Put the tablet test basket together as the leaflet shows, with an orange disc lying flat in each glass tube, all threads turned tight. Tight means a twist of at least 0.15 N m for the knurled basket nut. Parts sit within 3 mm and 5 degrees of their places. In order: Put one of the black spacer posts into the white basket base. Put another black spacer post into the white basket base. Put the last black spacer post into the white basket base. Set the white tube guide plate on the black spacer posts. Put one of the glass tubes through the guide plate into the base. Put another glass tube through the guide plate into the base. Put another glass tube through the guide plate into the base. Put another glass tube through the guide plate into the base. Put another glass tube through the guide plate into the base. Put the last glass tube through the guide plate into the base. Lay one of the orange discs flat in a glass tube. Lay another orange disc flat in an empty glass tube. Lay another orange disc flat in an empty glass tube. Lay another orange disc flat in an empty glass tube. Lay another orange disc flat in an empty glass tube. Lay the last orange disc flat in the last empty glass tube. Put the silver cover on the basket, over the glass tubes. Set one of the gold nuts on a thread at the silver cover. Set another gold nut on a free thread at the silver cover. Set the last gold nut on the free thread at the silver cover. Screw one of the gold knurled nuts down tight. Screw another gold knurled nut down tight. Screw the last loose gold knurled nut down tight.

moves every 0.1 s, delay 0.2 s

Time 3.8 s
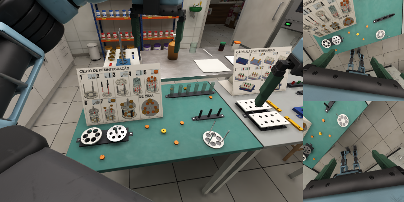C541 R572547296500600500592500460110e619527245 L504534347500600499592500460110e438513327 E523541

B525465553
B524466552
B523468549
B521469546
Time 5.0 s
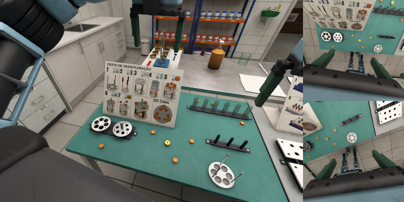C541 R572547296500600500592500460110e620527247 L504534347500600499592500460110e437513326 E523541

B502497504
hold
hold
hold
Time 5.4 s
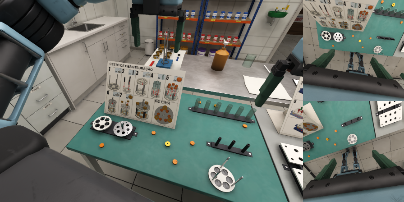C541 R572547296500600500592500460110e621527248 L504534347500600499592500460110e438513326 E523541

hold
E499500
E484504
E457511
E429518
E417521
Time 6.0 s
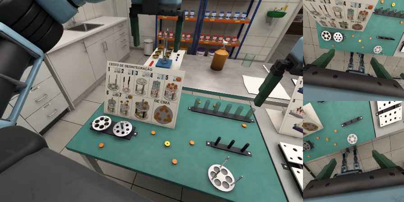C541 R571547297500600500592500462110e621527250 L503534347500600499592500461110e436513325 E522541

E427519
hold
hold
hold
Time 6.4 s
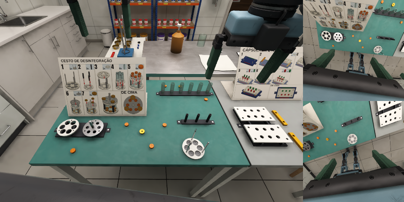C546 R546545317500600500600500492110e608525287 L466532343500600499600500492110e410511302 E504546

hold
hold
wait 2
R500510504500503500460e503499498
R501521510500507500460e506498496
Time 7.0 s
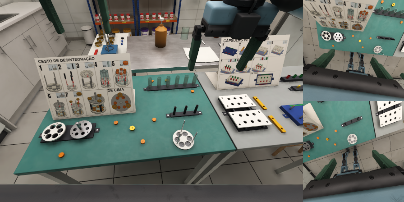C547 R540545320500600500600500499110e604525295 L458532340500600499600500499110e405511295 E500547

R502532515500510500460e508497494
R502540519500513500460e508497494
R502544521500515500460e504505499
R502545521500515500500e501515504
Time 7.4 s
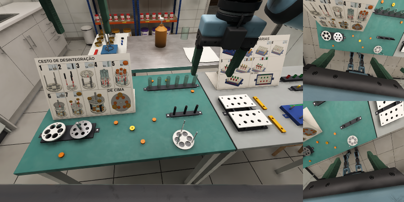C547 R540553324500600500599500490074e606524294 L458532340500600499600500499110e405511295 E500547

R502545521501514500500e500519505
R502545521501514500500
R502544521500515500500
R502545521500515500500
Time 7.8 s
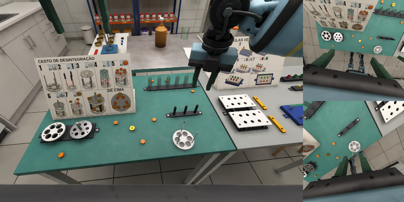C547 R541573333500600500595500468034e607529294 L458531340500600499600500499110e405511295 E500547

R502545521501514500500
R502544521501514500500
R502545521501515500500
R502544520501515500500
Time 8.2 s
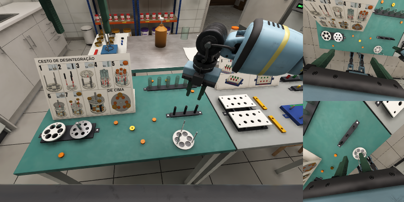C547 R542593343500600499585499447034e604539297 L458531340500600499600500499110e405511295 E500547

R501538518501512500500
R501530514501509501500
R501520509500507501500
R500510505500504500500
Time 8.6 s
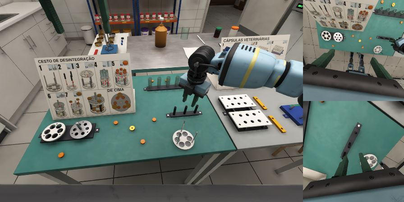C547 R543612351500600500572499430034e599548300 L458531340500600499600500499110e405511295 E500547

R500505503
R500504502501501500500
hold
R500500500500500500500
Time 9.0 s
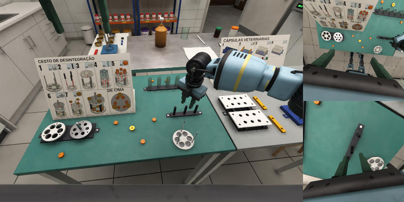C547 R543618354500600500567500426034e597551301 L458531340500600499600500499110e405511295 E500547

hold
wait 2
R502508503
R503516506
R502521504
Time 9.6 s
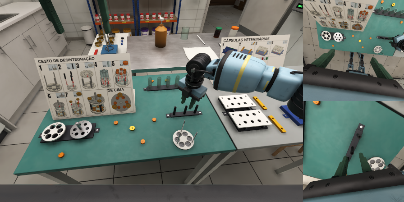C547 R543618355500600500566500425034e597552301 L458531340500600499600500499110e405511295 E500547

R500521502
R500515500
R501507500
R500502500
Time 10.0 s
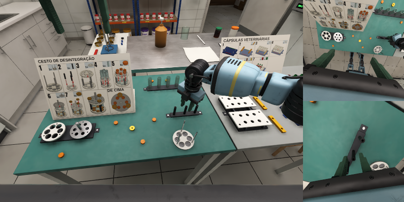C547 R544626356500600500566500425034e595556301 L458531340500600499600500499110e405511295 E500547

hold
hold
R500500500
R500500500500500500466
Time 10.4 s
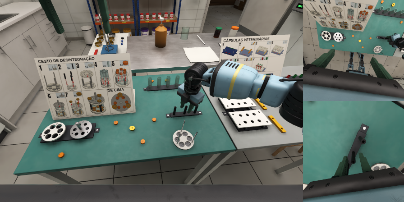C547 R544628356500600500566500425034e595557301 L458531340500600499600500499110e405511295 E500547

hold
hold
hold
hold
hold
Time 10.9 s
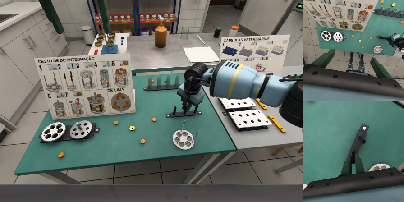C547 R544628356500600500566500425011e595557301 L458531340500600499600500499110e405511295 E500547

R500499500
R500494500
R500487500
R500480500
R500475499
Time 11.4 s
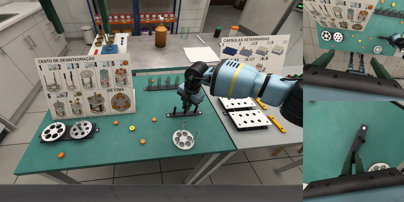C547 R544627356500600500566500425011e595556301 L458531340500600499600500499110e405511295 E500547

R498473491
R494472481499499500500
R491473472499498500500
R490474465500498500500
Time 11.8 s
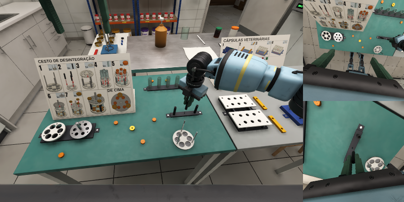C547 R543616353500600500567500425011e598551301 L458531340500600499600500499110e405511295 E500547

R490476462500498500500
R489478463499498500500
R491483469
R493489477499499500500
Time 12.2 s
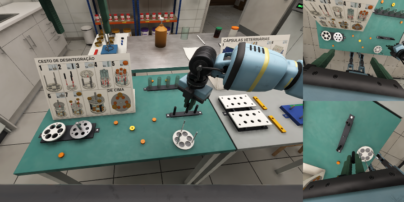C547 R539604338500600501569501428011e604546298 L458531340500600499600500499110e405511295 E500547

R496498488
R499505496
R500507499
R500505500
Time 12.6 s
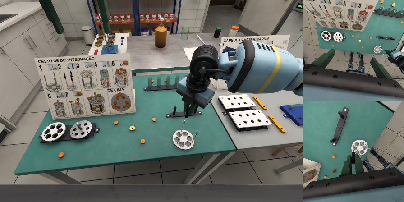C547 R536601330500600500570500428011e606544297 L458531340500600499600500499110e405511295 E500547

hold
hold
hold
hold
hold
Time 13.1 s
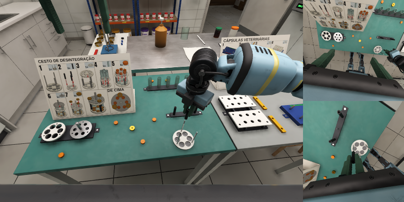C547 R536603330500600500570500428011e606545297 L458531340500600499600500499110e405511295 E500547

R498503500
R497507499
R498508499
R500507500
R500506500
R500506500
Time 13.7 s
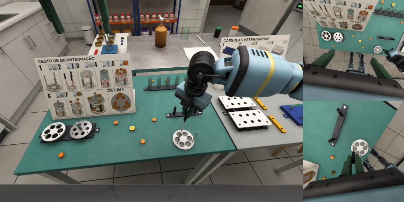C547 R536605330500600500570500429011e605546297 L458531340500600499600500499110e405511295 E500547

R500504500
hold
hold
R500511500
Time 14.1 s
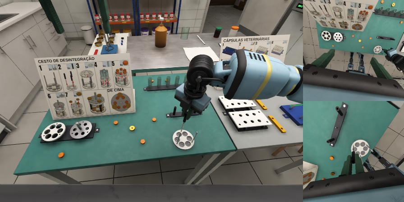C547 R535607330500600500570500428011e605547297 L458531340500600499600500499110e405511295 E500547

R500523500
R500532500
R500535500e497514500
R500533499
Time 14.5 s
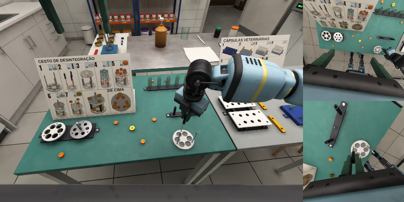C547 R536613330500600499570499428011e605550297 L458531340500600499600500499110e405511295 E500547

R499527500
R500518500
R500508500
hold
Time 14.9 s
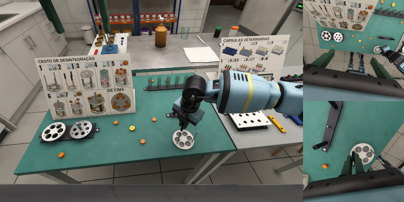C547 R536627330500600499570499428011e603556297 L458532340500600499600500499110e405511295 E500547

hold
hold
R500501500500500500523
hold
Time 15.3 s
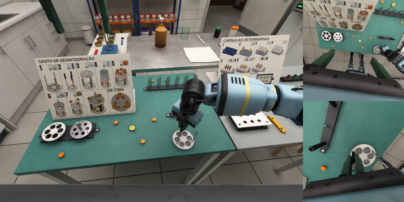C547 R536629330500600500570500428011e603557297 L458532340500600499600500499110e405511295 E500547

hold
hold
R500498500
R500489500
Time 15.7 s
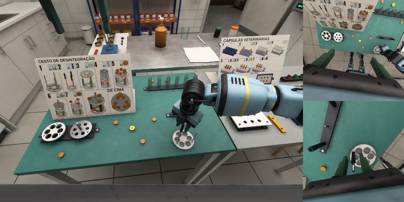C547 R536629330500600500570500428034e603557297 L458532340500600499600500499110e405511295 E500547

R500477500
R500466500
R499460503
R496463515
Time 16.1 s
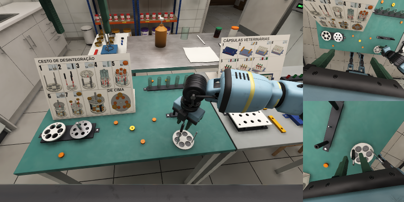C547 R535622330500600500570500428034e604555297 L458531340500600499600500499110e405511295 E500547

R493474529
R491492541
R490508546
R491520540
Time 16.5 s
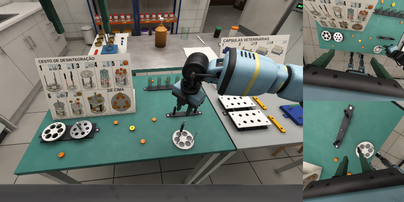C547 R533608339500600500570500429034e601548299 L458532340500600499600500499110e405511295 E500547

R493524530
R496520516
R499512505
R501508501
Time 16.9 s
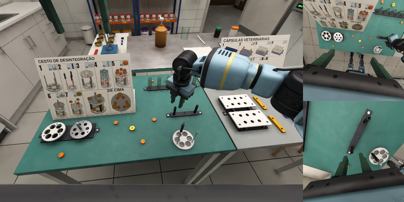C547 R530616354500600499570499428034e589552304 L458532340500600499600500499110e405511295 E500547

R500506500
hold
hold
hold
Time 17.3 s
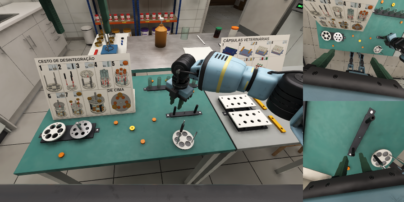C547 R530619355500600500570500428034e587554305 L458531340500600499600500499110e405511295 E500547

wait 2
R501507501
R501515502
R500519501
R500518500
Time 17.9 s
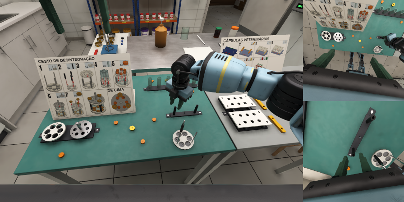C547 R530620355500600500570500428034e587555305 L458531340500600499600500499110e405511295 E500547

R500513500
R500508500
hold
hold
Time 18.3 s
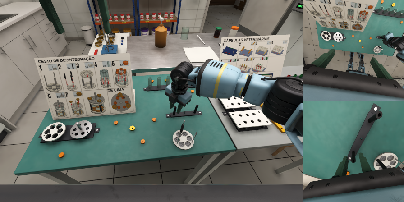C547 R530628355500600500570500428034e586558304 L458532340500600499600500499110e405511295 E500547

hold
R500500500500500500466
hold
hold
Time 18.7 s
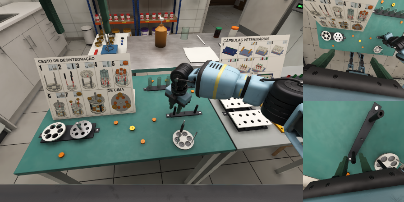C547 R530629355500600500570500428034e586559304 L458531340500600499600500499110e405511295 E500547

hold
hold
hold
R500496500
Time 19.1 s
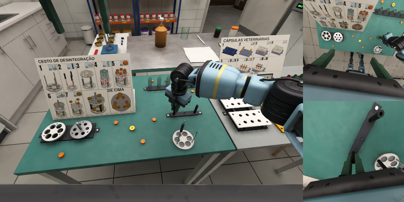C547 R530629355500600500570500428011e586559304 L458532340500600499600500499110e405511295 E500547

R500490500
R500484500
R500479500
R504475495e509483499
R511473486
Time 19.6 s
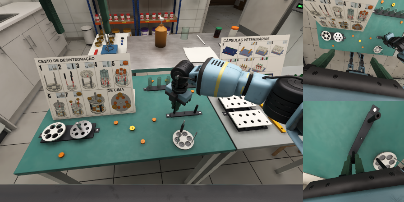C547 R530625355500600500570500428011e587557304 L458532340500600499600500499110e405511295 E500547

R518476476
R523480467499499500500
R524481462
R521482459
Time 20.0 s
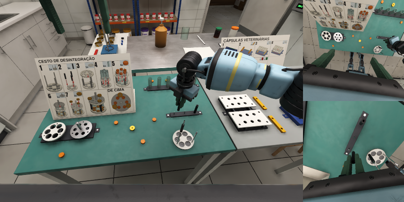C547 R535614349500600500570500429011e595550302 L458532340500600499600500499110e405511295 E500547

R516482457500499500500
R511483455
R507485459
R504489466
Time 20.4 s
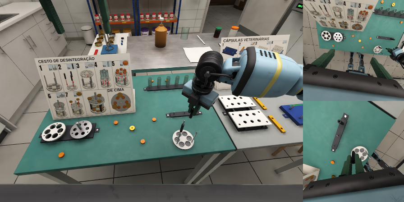C547 R543605331500600501571501430011e611546294 L458532340500600499600500499110e405511295 E500547

R502496477
R500504490
R500507498
R500506500
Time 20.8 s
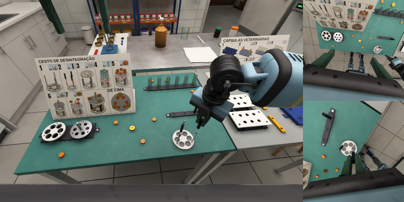C547 R546601317500600501571501430011e617544289 L458532340500600499600500499110e405511295 E500547

R500503500
hold
hold
hold
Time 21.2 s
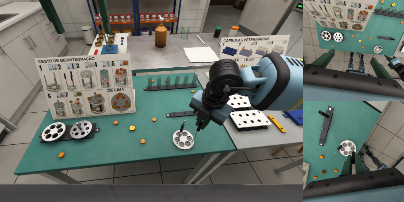C547 R546603316500600500571500430011e617545288 L458532340500600499600500499110e405511295 E500547

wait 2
R499503500
R499506500
R500507500e499500501
R500507500
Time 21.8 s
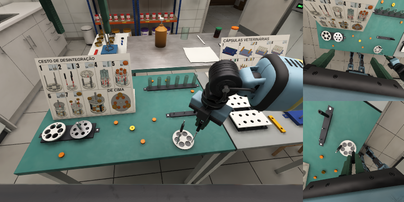C547 R545604316500600500571500430011e617546289 L458532340500600499600500499110e405511295 E500547

R500507500
R500506500
hold
R500501500
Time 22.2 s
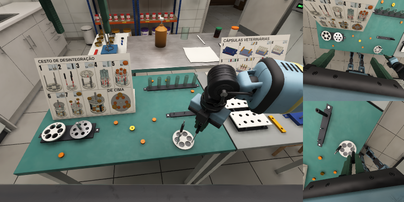C547 R545607316500600500571500430011e617546289 L458531340500600499600500499110e405511295 E500547

hold
hold
R500511500
R500523500
R500532500
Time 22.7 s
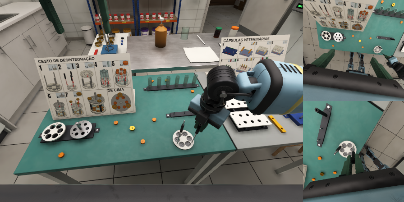C547 R545608316500600501571500430011e617547289 L458531340500600499600500499110e405511295 E500547

R500536500500499500500
R499534499
R500527499
R500517500
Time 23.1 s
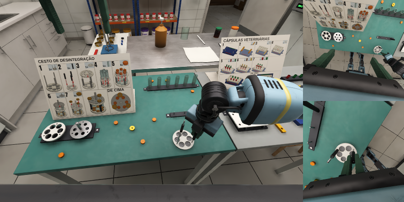C547 R545622316500600500572500430011e616553289 L458531340500600499600500499110e405511295 E500547

R500508500
hold
hold
R500501500500500500523
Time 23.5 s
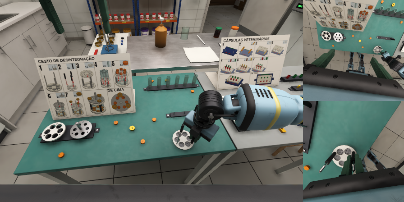C547 R545629316500600500572500430011e615558289 L458531340500600499600500499110e405511295 E500547

hold
hold
hold
hold
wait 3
